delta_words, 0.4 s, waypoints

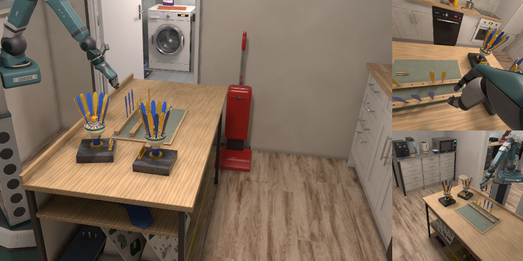R -389 650 1783, 9 91 40, 68 24 -69, 9, tips 15 30 125, 15 64 125, 6 43 74. Base. Camera 882, 1 45 90, 100 -3 0

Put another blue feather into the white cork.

R right 33 down 18 away 65 tipnear 10 ccw 23 tipright 4 close 1t500500500i500500500m500500500 B500500500
